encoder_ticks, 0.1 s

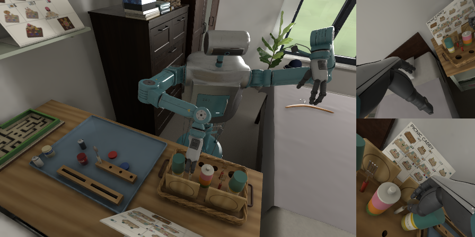R joints 116 28 -98 93 56 -84 88, 655 -144 143, 10 -4 -99, 94 -34 11, 15, tips 15 32 124, 21 62 125, 4 62 125. L joints 144 65 -71 109 98 -110 46, 431 320 394, 0 0 -100, -100 0 0, 96, tips 15 12 123, 21 -106 124, 4 -106 125. Torso joints 171. Base. Camera 1072 -215 778, -75 0 -66, -3 100 4
3368,2362,934,3111,2689,1092,3052,15,15,32,124,21,62,125,4,62,125,3688,2789,1242,3293,3166,800,2570,96,15,12,123,21,-106,124,4,-106,125,171,0,0,2048

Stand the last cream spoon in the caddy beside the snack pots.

3368,2362,934,3111,2689,1093,3052,16,15,31,124,21,62,125,4,61,125,3688,2789,1242,3293,3166,800,2570,96,15,12,123,21,-106,124,4,-106,125,171,0,0,2048
